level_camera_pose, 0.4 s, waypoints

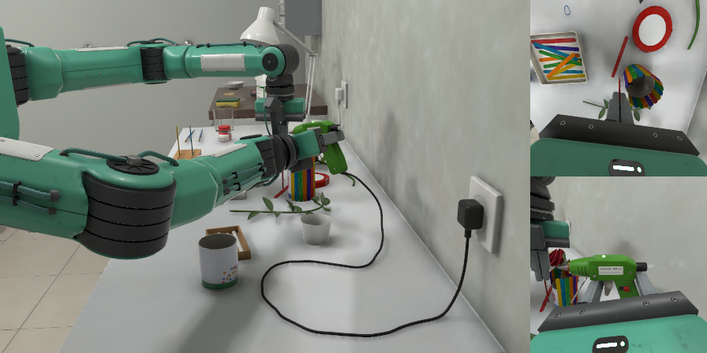R 116 257 1041, 69 3 72, 68 -37 -64, 55. L 27 315 1191, -1 100 0, 97 1 -23, 1. Base. Camera 438, -1 30 95, 100 4 0
R529564510569503572568463436055 L507579548499600500597501477001 B500500500

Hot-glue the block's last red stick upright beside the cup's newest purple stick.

L507580548500600500597500477000
